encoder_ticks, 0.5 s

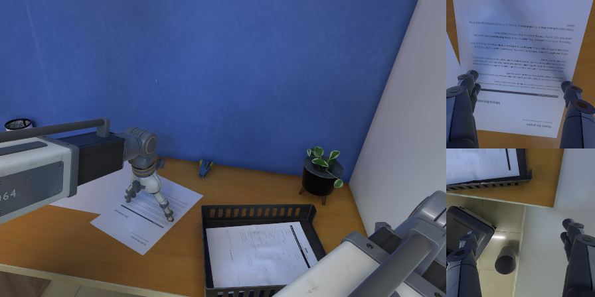R joints 19 89 21 7 -77 33, 527 -304 182, 24 4 -97, 59 -80 12, 126, tips 0 -75 146, 12 74 147, -12 74 147. L joints 11 73 111 -2 -66 85, 577 285 25, 12 6 -99, 10 -99 -5, 126, tips 0 75 145, 12 -74 147, -12 -74 147. Torso joints 624. Camera 131 -221 646, 73 44 -53, 56 -83 7
2263,3064,21,2125,1176,2424,126,0,-75,146,12,74,147,-12,74,147,2177,2877,111,2021,1302,3013,126,0,75,145,12,-74,147,-12,-74,147,624

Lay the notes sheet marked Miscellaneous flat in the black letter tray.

2263,3064,21,2125,1176,2424,126,0,-75,146,12,74,147,-12,74,147,2199,2883,160,2045,1210,2967,126,0,75,145,12,-74,147,-12,-73,147,624
